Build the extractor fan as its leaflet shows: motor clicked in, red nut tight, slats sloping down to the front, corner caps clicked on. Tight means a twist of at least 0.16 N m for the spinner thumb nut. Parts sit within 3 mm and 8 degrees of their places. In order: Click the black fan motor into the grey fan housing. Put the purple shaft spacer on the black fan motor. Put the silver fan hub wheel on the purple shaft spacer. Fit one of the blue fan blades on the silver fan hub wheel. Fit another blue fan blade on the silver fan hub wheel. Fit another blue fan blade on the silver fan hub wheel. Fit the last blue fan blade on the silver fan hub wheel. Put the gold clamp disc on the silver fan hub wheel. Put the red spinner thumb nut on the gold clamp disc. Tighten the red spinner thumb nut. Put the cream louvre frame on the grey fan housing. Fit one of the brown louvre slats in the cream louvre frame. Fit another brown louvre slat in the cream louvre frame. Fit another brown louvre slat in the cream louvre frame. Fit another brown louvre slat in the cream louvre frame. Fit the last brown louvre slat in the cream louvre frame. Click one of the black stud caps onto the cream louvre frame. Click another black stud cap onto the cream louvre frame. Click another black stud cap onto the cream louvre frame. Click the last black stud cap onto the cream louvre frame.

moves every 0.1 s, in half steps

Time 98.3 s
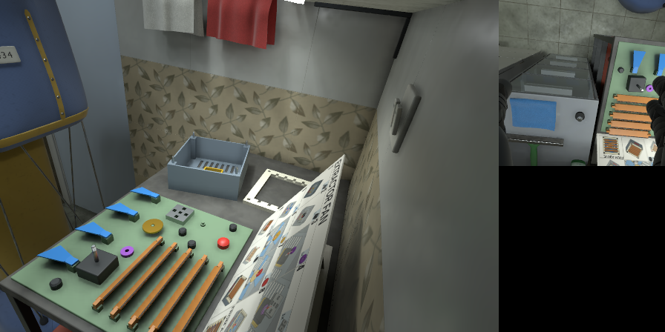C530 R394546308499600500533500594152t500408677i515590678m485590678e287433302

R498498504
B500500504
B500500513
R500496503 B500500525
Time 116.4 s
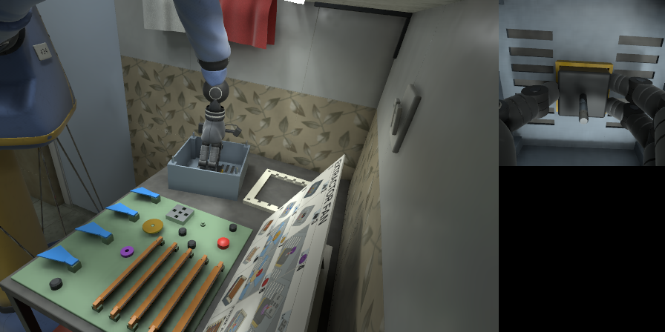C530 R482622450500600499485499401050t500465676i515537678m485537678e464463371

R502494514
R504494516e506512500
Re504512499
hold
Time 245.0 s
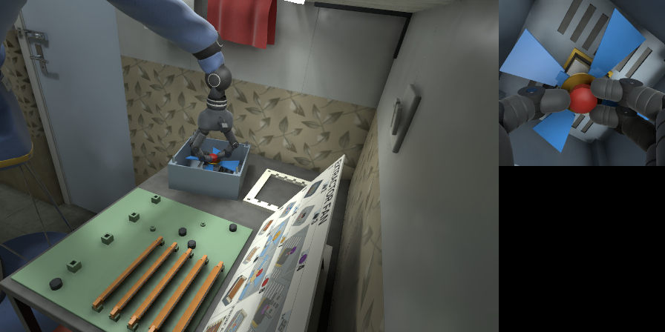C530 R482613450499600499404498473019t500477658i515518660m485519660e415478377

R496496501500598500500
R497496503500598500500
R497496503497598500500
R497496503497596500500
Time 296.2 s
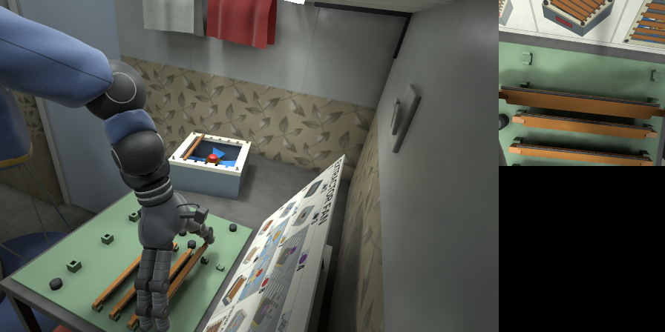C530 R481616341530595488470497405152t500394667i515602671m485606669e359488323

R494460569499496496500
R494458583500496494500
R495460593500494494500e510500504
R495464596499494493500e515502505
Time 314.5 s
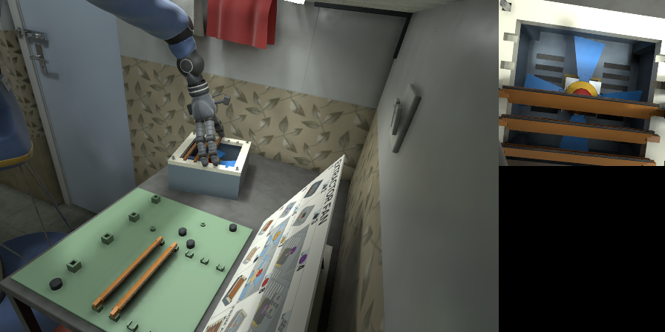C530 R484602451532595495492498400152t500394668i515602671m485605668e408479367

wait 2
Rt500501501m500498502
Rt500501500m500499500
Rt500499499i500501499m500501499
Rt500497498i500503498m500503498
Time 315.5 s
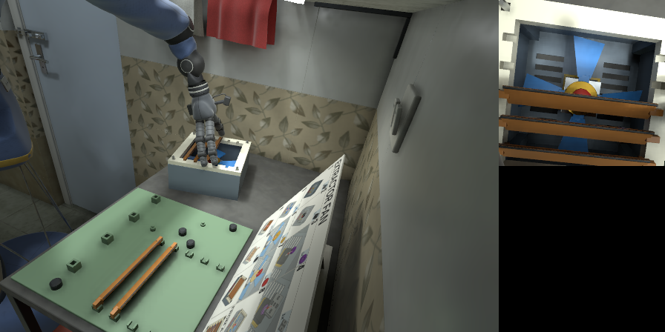C530 R484603451532595495492498400152t500387662i515610665m485614663e408479367

Ri500505497m500502499
hold
Rm500499500
Ri500500499
hold
R496494501
R497490500
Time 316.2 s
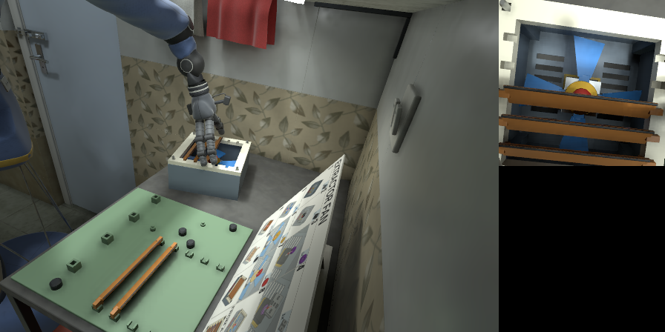C530 R484602451532595495492498400152t500385660i515612663m485614662e408479367

R496484496
R493480487i500502499
R491476470500502500500
R487476452500504500500t500496496i500506496m500505497
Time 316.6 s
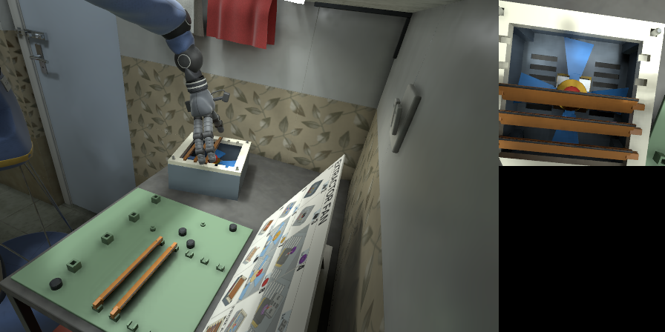C530 R483598446532595495491498400152t500385660i515613663m485614662e405478363

R483480430500506500500i500506497
R479486415499506501500m500504498e453514439
R478492410499506501500i500503498e446504446
R478494410499506501500e443508446
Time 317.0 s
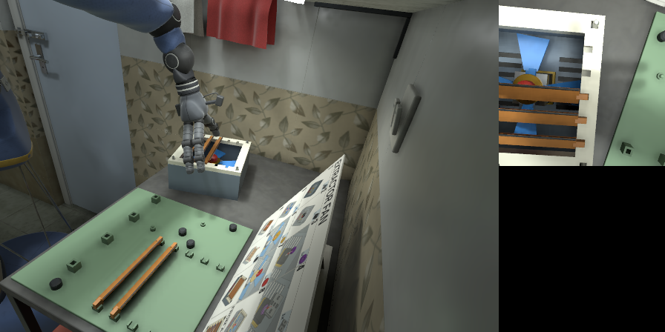C530 R479596427531595494487498401152t500381656i515618660m485618660e394481349

R478496410499506501500e445514445
R478496405497508500500
R478498402497508500500
R477500400499506501500
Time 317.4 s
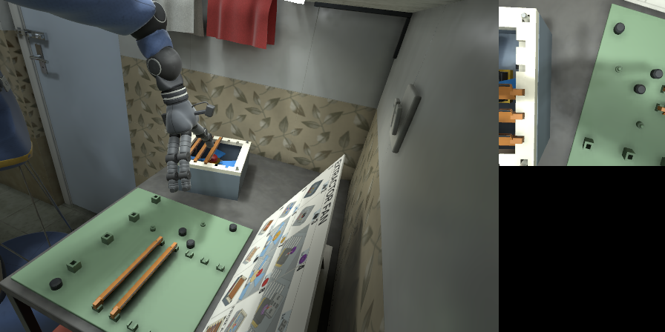C530 R475597406531595493482498402152t500381656i515617661m485618660e380483337

R476506399499506501500
R476514399497508500500
R477522400497508500500
R478526402499508501500
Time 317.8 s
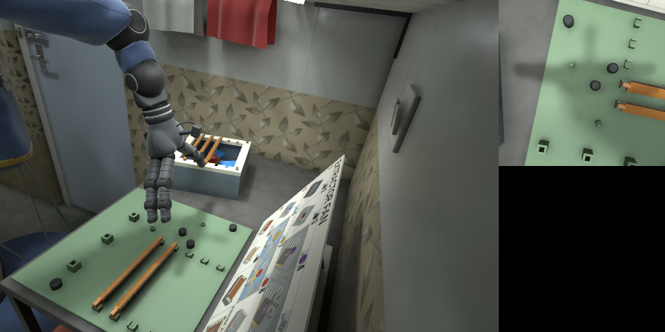C530 R471601383530595491477498403152t500381656i515617661m485618660e365484328

R477530403499506501500
R477532403497506500500
R478532405499508499500
R478532408500508500500
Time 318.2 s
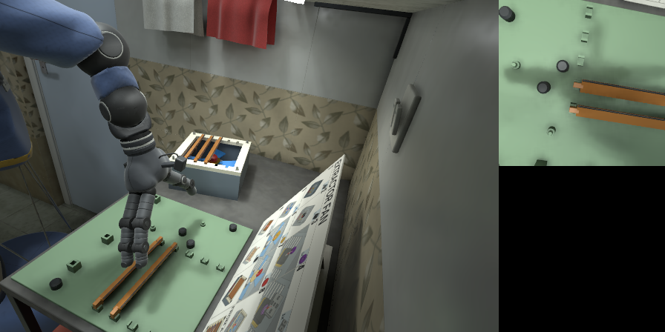C530 R466609361529595490472498404152t500381656i515617661m485618660e353485323

R478530413500506500500
R482526423499504499500
R486518442497504500500
R488510462
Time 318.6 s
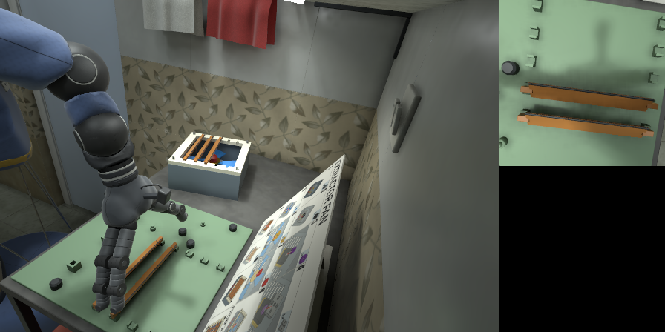C530 R463615346528595488470498405152t500381656i515617661m485618660e346486320

R495506480500502500500
R497502491
hold
hold
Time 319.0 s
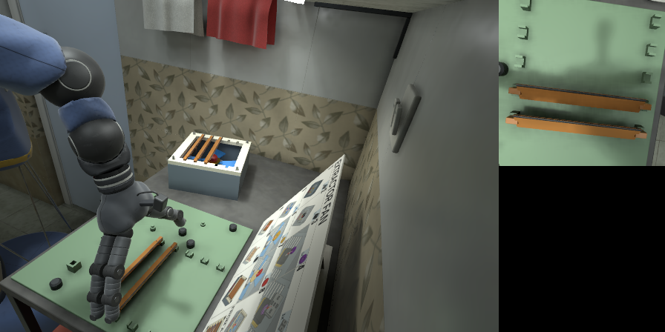C530 R463616344528595489469498405152t500381656i515617661m485618660e345486320

R499502501
R500508500
R500518500
R499524501499500499500
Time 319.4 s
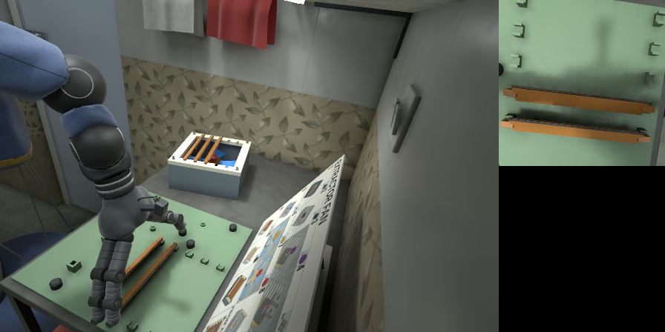C530 R463619343528595488469498405152t500381656i515617661m485618660e346487320

R499524501
R497520500
R497512500
R499504501
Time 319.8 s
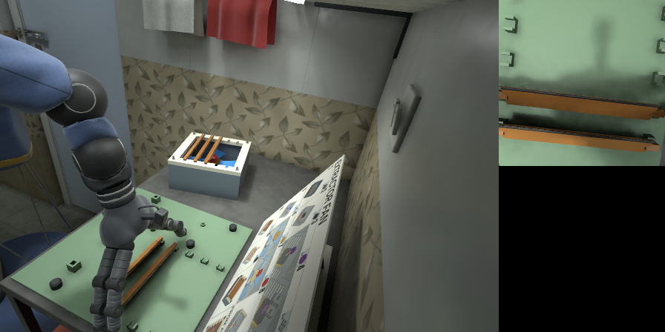C530 R463623343529595488469497405152t500381656i515617661m485618660e347489319

hold
hold
Rt500504504i500495502m500495502
Rt500512511i500487509m500487509
Ri500487509m500487509
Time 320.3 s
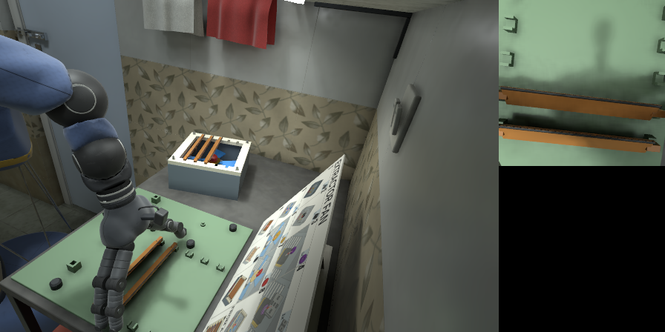C530 R463624343529595488469497405152t500385660i515612663m485614663e348489319

Rt500511509i500496503m500489508
Ri500495503m500494504
Rt500503502m500496502
Rt500502501
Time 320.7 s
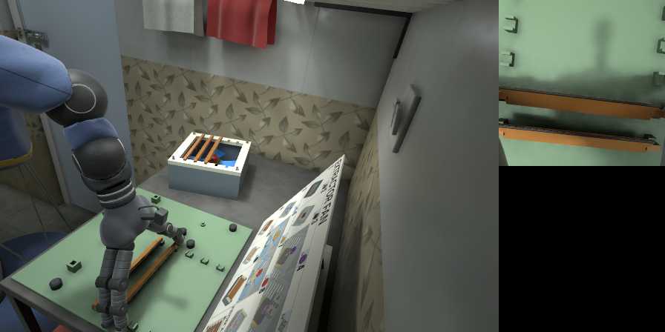C530 R463623343529595488469497405152t500393668i515604669m485606669e348489319

Rt500503501i500497502m500495502
hold
R499496501t500503502
R499492501
R499492501
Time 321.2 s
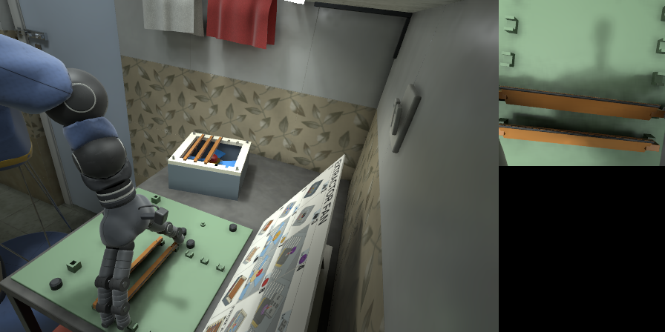C530 R463623343529595488469497405152t500393667i515601671m485605669e347489319

R499492501
hold
hold
hold
R497500500
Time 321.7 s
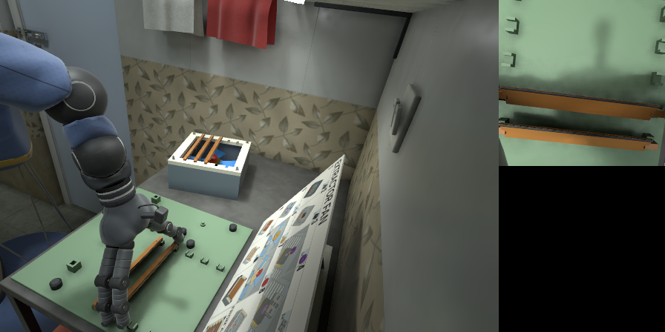C530 R463623343529595488469497405152t500393667i515601671m485605669e347489319

R497502500t500502501m500497502
R497500500t500501500m500499501
Rt500499499i500501499m500501499
Rt500498498i500503498m500502498
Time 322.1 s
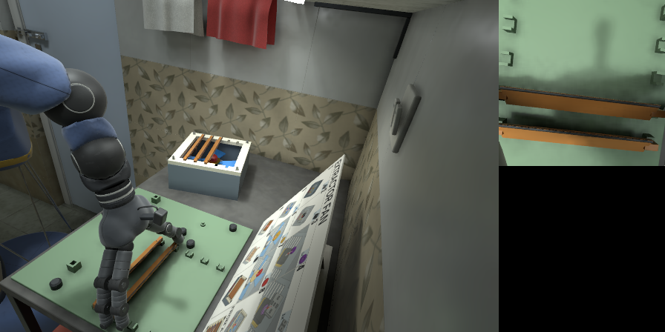C530 R463623343529595488469497405152t500393667i515602671m485606668e347489319

R499498501t500496497i500504497m500503497
Rt500495496i500505496m500504496
Rt500494495i500508494m500505496
Ri500507495m500504497
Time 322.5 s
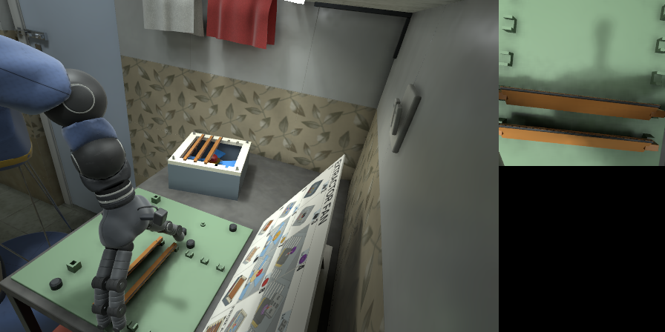C530 R463623343529595488469497405152t500387662i515608666m485610664e347489319

Rt500498498i500506496
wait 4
R499498501
Rt500503503i500496503m500496503
Rt500510508i500495504m500495504
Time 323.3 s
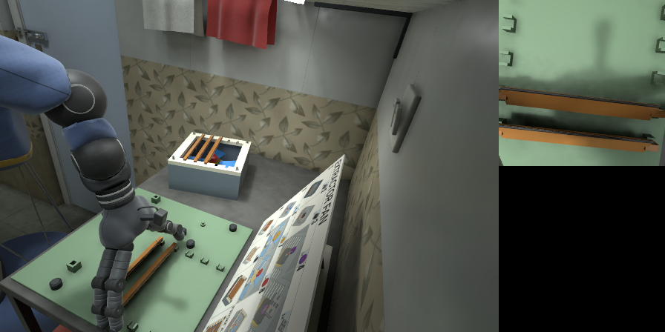C530 R463623343529595488469497405152t500387662i515611664m485610665e347489319

Rt500504504
Rt500505504i500495504m500496503
Rt500503502i500495504m500496503
Rt500503502i500498501m500499500
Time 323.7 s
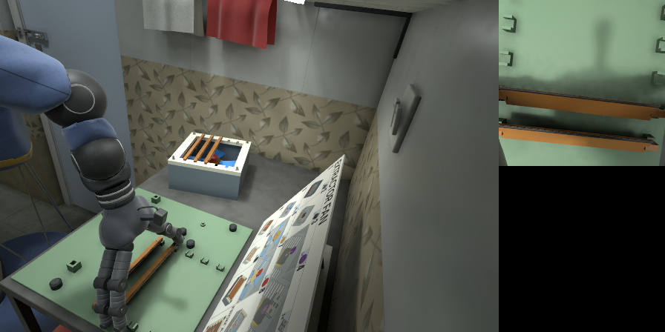C530 R463623343529595488469497405152t500393667i515605669m485606668e347489319

Rt500503502i500499501m500499501
Rt500504502i500499500m500498501
hold
R499496501m500497502
R499494501t500502501
R499492501m500496502
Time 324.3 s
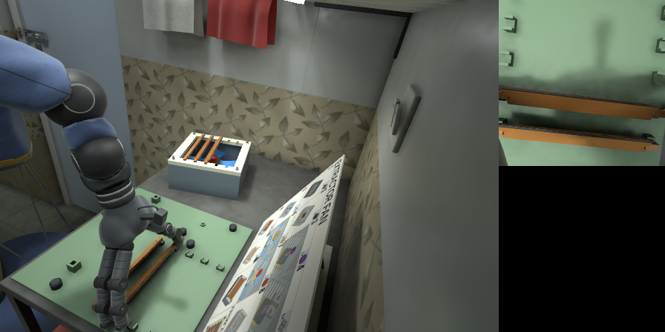C530 R463623343529595488469497405152t500395668i515604669m485607668e347489319

R499492501
hold
hold
R499496501
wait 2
R499496501
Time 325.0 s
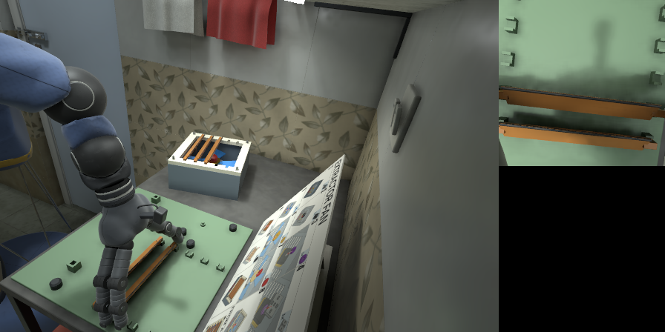C530 R463622343529595488469497405152t500394668i515604669m485606668e347488319

R499494501
R499490501
R499484501
R500476508
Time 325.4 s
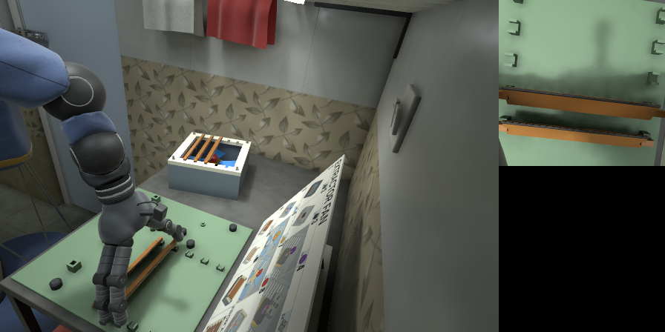C530 R463620343529595488469497405152t500394668i515604669m485606668e346488319

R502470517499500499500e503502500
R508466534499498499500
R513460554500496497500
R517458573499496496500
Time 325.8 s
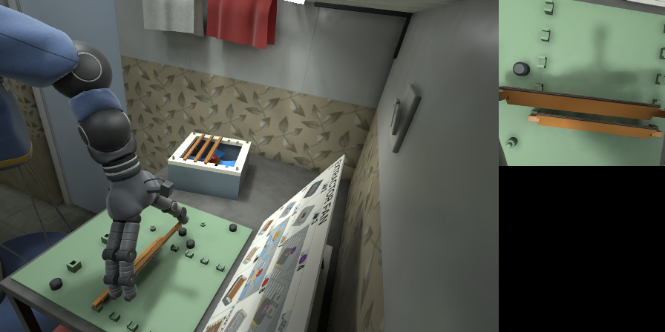C530 R464614350530594488470497405152t500394668i515604669m485606668e347486321

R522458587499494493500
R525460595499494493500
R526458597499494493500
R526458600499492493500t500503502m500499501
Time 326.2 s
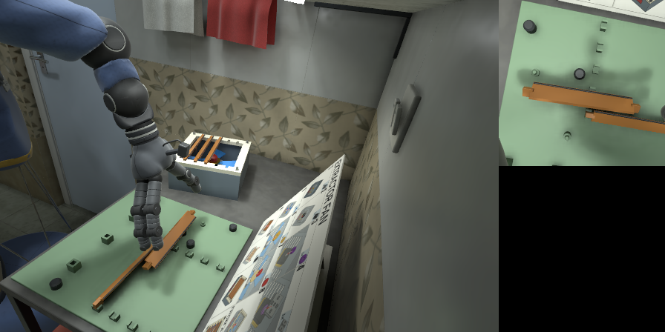C530 R471604373537592488475497403152t500396669i515604669m485603669e355484324

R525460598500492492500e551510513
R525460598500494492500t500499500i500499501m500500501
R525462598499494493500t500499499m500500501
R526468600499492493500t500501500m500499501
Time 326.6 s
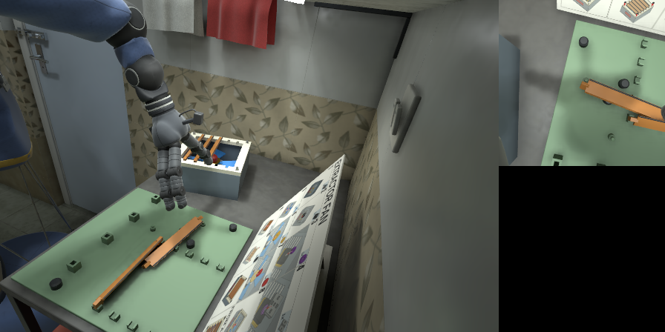C530 R477596395542590489479498402152t500396669i515603670m485604670e367484329

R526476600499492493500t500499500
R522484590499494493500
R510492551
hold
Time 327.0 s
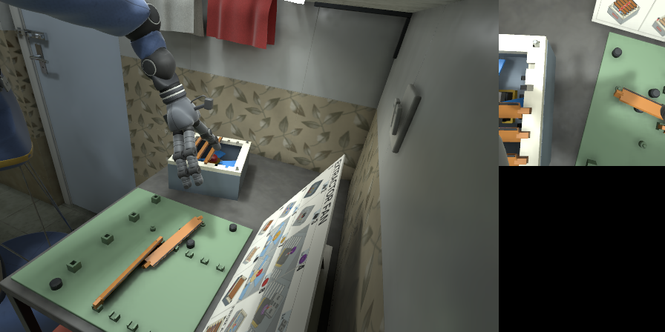C530 R481594410546588489482497402152t500395669i515603670m485603670e380483336

hold
R490496487500500500500t500498498i500503498m500502498
R484500471500502503500t500489491i500512492m500511492
R473502446501504504500t500486488i500516490m500515490
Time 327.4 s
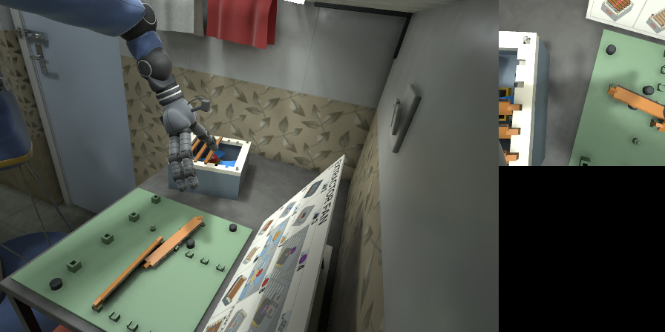C530 R479594405544589489482497402152t500390665i515609666m485609666e377484335

R462506423503506506500
R455514410503506506500t500494494
R456522407501506507500
R458526410503506509500
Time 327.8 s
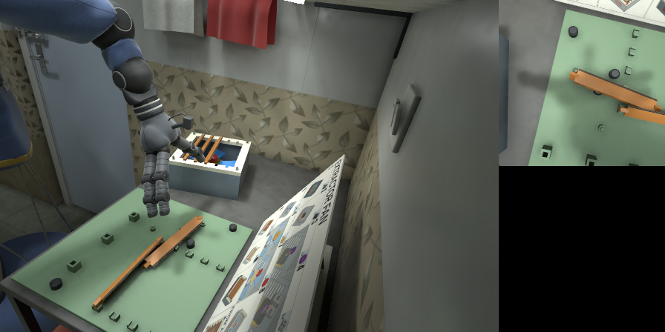C530 R470598385540591489478498403152t500381657i515619660m485618660e361484326

R460530411503508509500
R458534410500508508500
R457534411500506508500
R457536414501506507500
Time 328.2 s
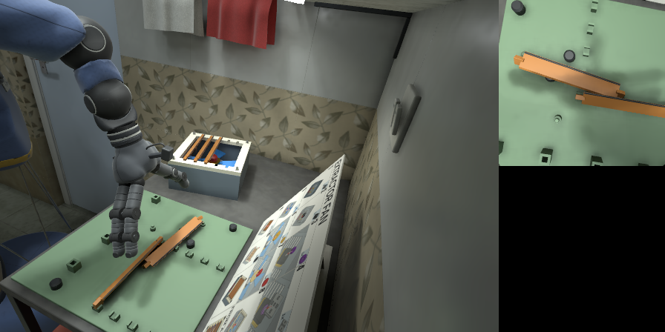C530 R462606368534593489473498404152t500381656i515619660m485618660e347485321

R460536414500506506500
R465534426500506506500
R472530441500506506500
R480520461
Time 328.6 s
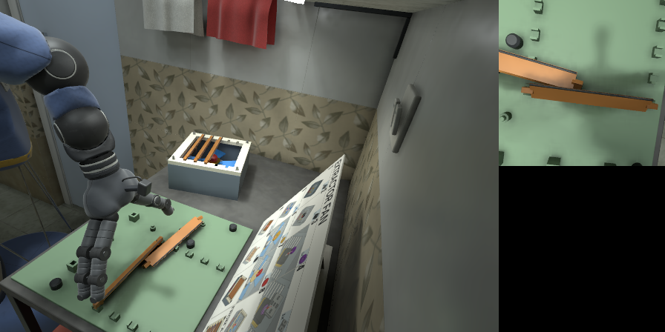C530 R454615350529595488469498405152t500381656i515619660m485618660e339486319

R489510480499502501500
R496502493
hold
R499496501
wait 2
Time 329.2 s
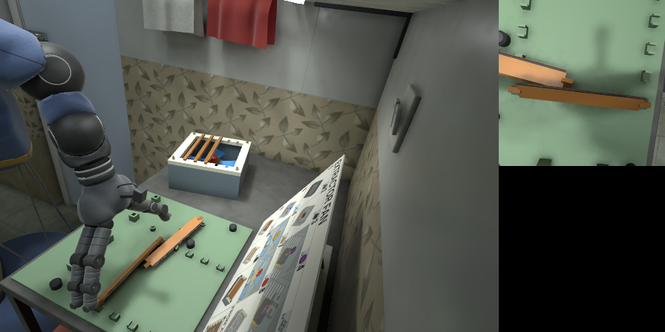C530 R453615348529595488469497405152t500381656i515619660m485618660e337486319

hold
R500502500
R500510500
R501520499
R501526499
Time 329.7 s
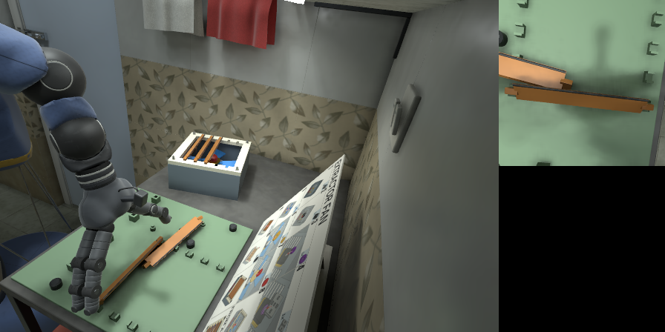C530 R453618347529595488469497405152t500381656i515619660m485618660e339487318

R500524500
R499520501
R499512501500500500500
R499504501
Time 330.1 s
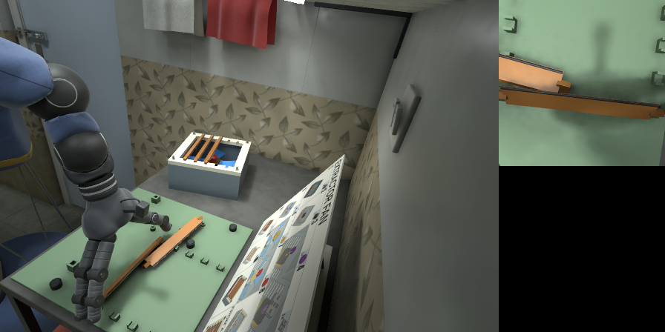C530 R453623347529595488469497405152t500381656i515619660m485618660e341489318

hold
hold
Rt500504504i500495502m500495502
Rt500512510i500487508m500487508
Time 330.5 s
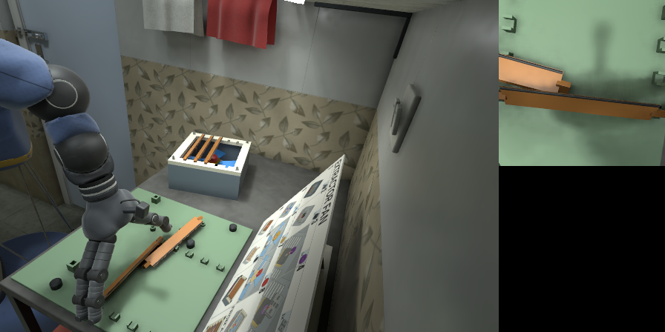C530 R453624347529595488469497405152t500383658i515616662m485615662e341489318

Rt500512510m500487509
Rt500508507i500493505m500493505
Rt500502502i500498501
Rt500501501i500496503m500497502
Ri500497502
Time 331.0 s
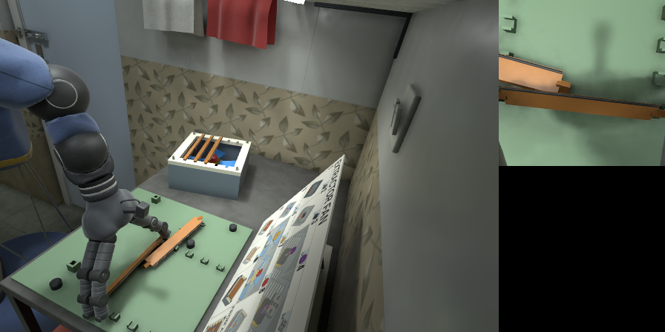C530 R453624347529595488469497405152t500392666i515607668m485606668e341489318

Rt500502501
Rt500503502i500498501m500497502
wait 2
R499496501t500503502i500499501m500496502
R499494501i500499501
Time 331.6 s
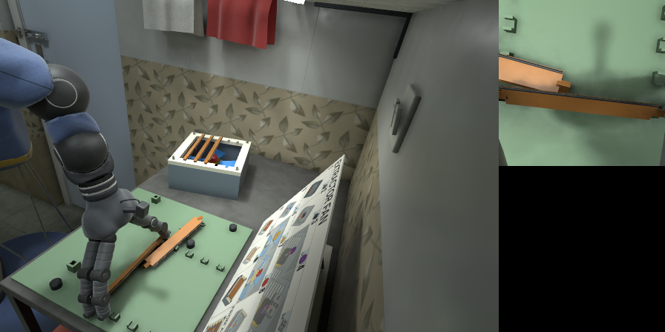C530 R453623347529595488469497405152t500393667i515603670m485605669e341489318

R499492501
hold
R499494501
hold
